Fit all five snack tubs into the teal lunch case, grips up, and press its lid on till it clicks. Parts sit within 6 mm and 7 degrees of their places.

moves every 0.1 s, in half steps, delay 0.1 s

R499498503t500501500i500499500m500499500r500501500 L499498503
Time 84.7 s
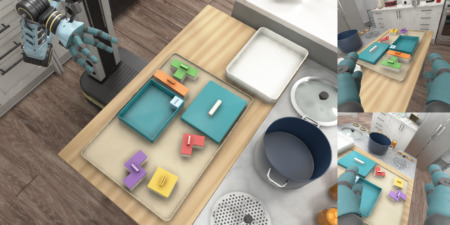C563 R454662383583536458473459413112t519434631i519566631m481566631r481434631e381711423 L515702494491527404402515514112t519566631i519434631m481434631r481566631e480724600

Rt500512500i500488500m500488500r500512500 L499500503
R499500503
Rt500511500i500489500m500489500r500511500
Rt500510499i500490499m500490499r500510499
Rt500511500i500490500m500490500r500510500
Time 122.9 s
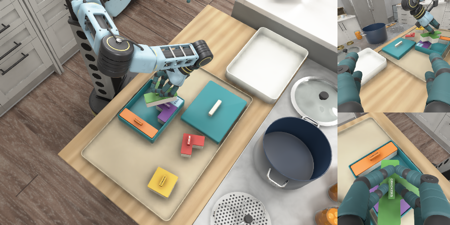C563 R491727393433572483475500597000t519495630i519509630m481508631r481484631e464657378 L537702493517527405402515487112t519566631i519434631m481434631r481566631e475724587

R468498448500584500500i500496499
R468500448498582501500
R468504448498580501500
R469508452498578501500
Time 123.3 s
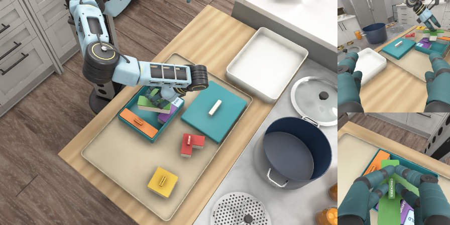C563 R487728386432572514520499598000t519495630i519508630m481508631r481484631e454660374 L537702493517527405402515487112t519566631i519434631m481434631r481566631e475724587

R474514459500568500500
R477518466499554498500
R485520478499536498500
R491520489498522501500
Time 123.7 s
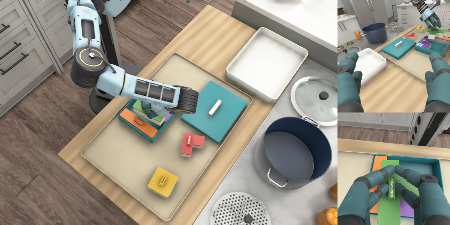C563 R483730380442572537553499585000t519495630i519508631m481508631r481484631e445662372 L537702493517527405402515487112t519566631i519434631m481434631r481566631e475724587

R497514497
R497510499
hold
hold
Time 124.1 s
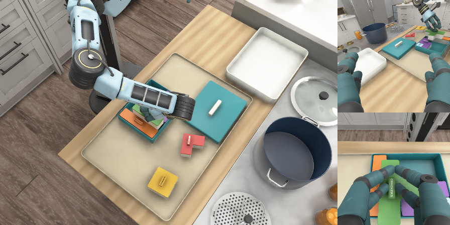C563 R482733378444572541559500581000t519495630i519508631m481508631r481484631e444664371 L537702493517527405402515487112t519566631i519434631m481434631r481566631e475724587

R499500503
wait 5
R499496503
R500496504
hold
hold
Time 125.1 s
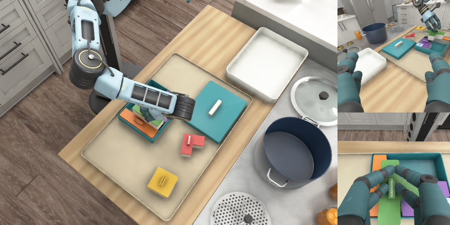C563 R482733379444572541559500581000t519495630i519508631m481508631r481484631e444664371 L537702493517527405402515487112t519566631i519434631m481434631r481566631e475724587

hold
hold
R500500504501500497500
R500502506
R499502509
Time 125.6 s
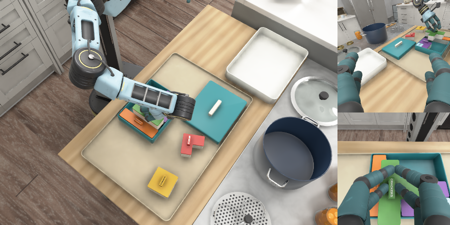C563 R482733379444572541559500581000t519495630i519508631m481508631r481484631e444664371 L537702493517527405402515487112t519566631i519434631m481434631r481566631e475724587

R501504508502500499500
R500506506i500497498
R500508504
R499512503t500501499
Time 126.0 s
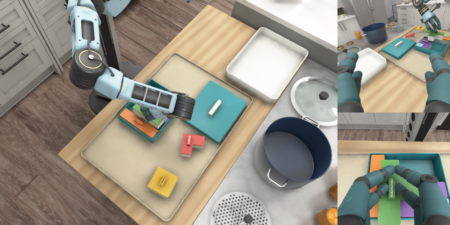C563 R483734380444572541559499581000t519495630i519508630m481508631r481484631e444664371 L537702493517527405402515487112t519566631i519434631m481434631r481566631e475724587

R499516503i500497499
R499522503
R499526503
R499532503t500502500
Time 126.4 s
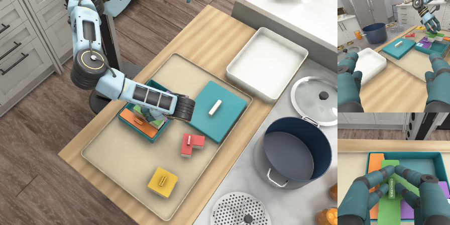C563 R483736380444572542559499581000t519495630i519508630m481508631r481484631e445665372 L537702493517527405402515487112t519566631i519434631m481434631r481566631e475724587

R500534500
R500534500499498498500i500497499
R500532500t500502499
R498526501
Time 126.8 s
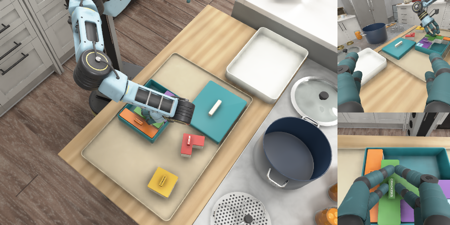C563 R483742380444572542559498581000t519495631i519508630m481508631r481484631e447666372 L537702493517527405402515487112t519566631i519434631m481434631r481566631e475724587

R499518503
hold
hold
hold
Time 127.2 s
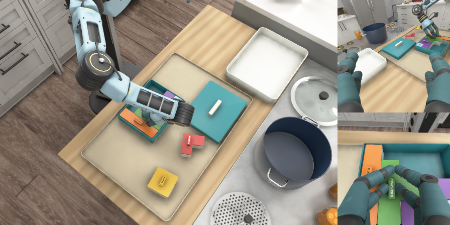C563 R483745380444572541558498581000t519495630i519508630m481508631r481484631e449667372 L537702493517527405402515487112t519566631i519434631m481434631r481566631e475724587

hold
Rt500499500i500499499m500495498r500505499
Rt500490501i500508501m500505500r500498500
Rt500480501i500517501m500516500r500490500
Rt500478501i500520501m500519500r500488500
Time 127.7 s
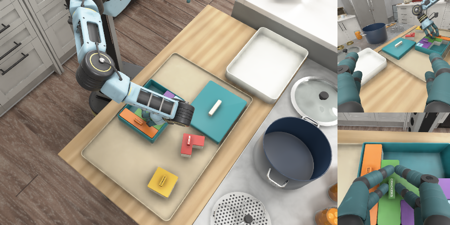C563 R483745380444572541558498581000t519493631i519509630m481509632r481484631e449668372 L537702493517527405402515487112t519566631i519434631m481434631r481566631e475724587

Rm500516499
Rt500493500i500508500
R498498501
Rm500502500
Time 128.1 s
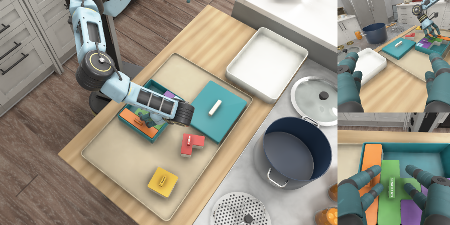C563 R483745380445572541558498581040t519472632i519528631m481527631r481472631e449667372 L537702493517527405402515487112t519566631i519434631m481434631r481566631e475724587

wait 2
R499494503
R499488503
R500478500
R499464498500498500500
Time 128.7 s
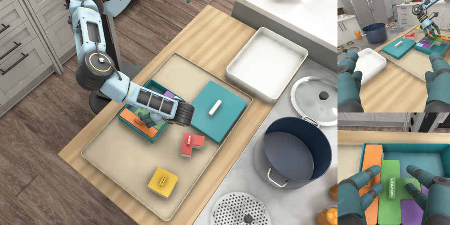C563 R483745380445572541558498581041t519471632i519529631m481529631r481472631e448667372 L537702493517527405402515487112t519566631i519434631m481434631r481566631e475724587

R502452488500490500500
R505444474501478502500
R508448451501462502500
R514460429500446504500
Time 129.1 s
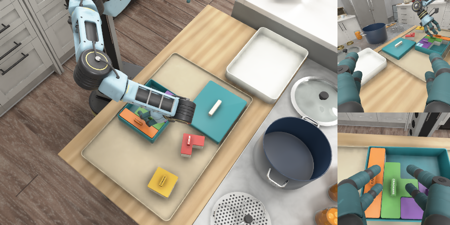C563 R483739378443573539555498584041t519471632i519529631m481529631r481472631e447665372 L537702493517527405402515487112t519566631i519434631m481434631r481566631e475724587

R517474411500432504500
R521484400500422504500
R523492393500416504500
R522496391498414505500e554492521
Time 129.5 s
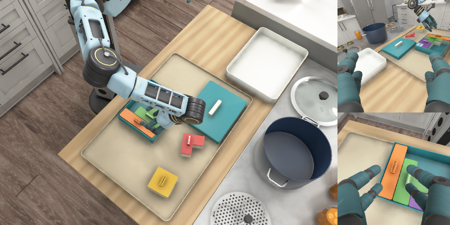C563 R486734365433571519526498597041t519471632i519529631m481529631r481472631e455664374 L537702493517527405402515487112t519566631i519434631m481434631r481566631e475724587

R524498391497414503500
R523496389497412503500
R523498389495412504500
R523500389495412504500e495500498
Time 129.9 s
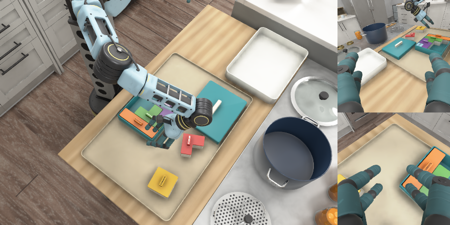C563 R489733347430570488482498598041t519471632i519529631m481529631r481472631e462663376 L537702493517527405402515487112t519566631i519434631m481434631r481566631e475724587

R524504391495412504500e479508491
R524508391494412502500e463520485 Le504500498
R524514395494416502500e458520483
R522520402494422502500e460516486
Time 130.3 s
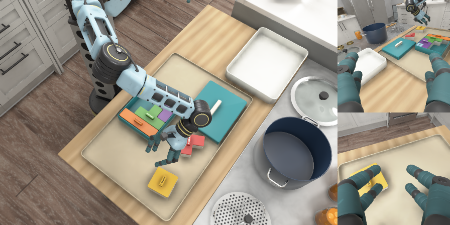C563 R493734329441568457440499580041t519471632i519529631m481529631r481472631e460664376 L537702493517527405402515487112t519566631i519434631m481434631r481566631e475724587

R518524419496434502500e465516489 Le504502500
R514524440496450502500e474516494
R508520462497466499500e478514494
R503514481e488510496
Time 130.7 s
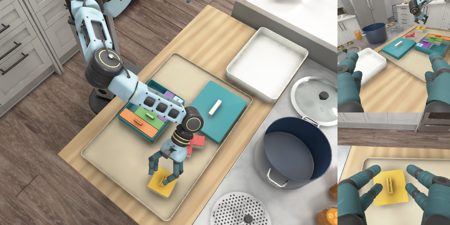C563 R497737316458567439417499556041t519471632i519529631m481529631r481472631e454667374 L537702493517527405402515487112t519566631i519434631m481434631r481566631e475724587

R501510493e493510499
R499504498
hold
hold
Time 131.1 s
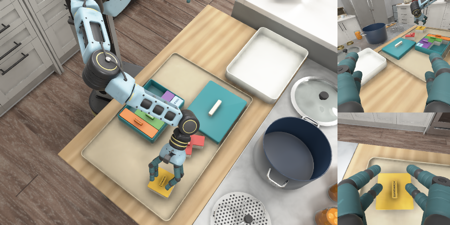C563 R498739313465567434412500547041t519471632i519529631m481529631r481472631e453668373 L537702493517527405402515487112t519566631i519434631m481434631r481566631e475724587

hold
R497504503t500506500i500495500m500495500r500505500
R497510503
R497518503t500506500i500494500m500495500r500505500
R496524502t500506500i500494500m500495500r500505500
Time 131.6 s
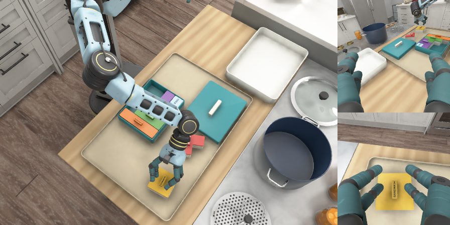C563 R498740313465567434412500547034t519475632i519526631m481526631r481474631e453669373 L537702493517527405402515487112t519566631i519434631m481434631r481566631e475724587

R496526502t500506500i500494500m500495500r500505500
R497526503t500506500i500494500m500495500r500505500
R497522503t500506500i500494500m500495500r500505500
R499516503t500506500i500494500m500495500r500505500
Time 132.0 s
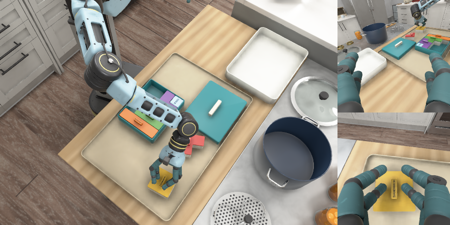C563 R497744312465567434412500547021t519482632i519519631m481520631r481480631e454670374 L537702493517527405402515487112t519566631i519434631m481434631r481566631e475724587

Rt500506500i500494500m500495500r500505500
R499504503t500506499i500494500m500495500r500505500
Rt500506499i500494500m500495500r500505500
Rt500506500i500494500m500495500r500505500
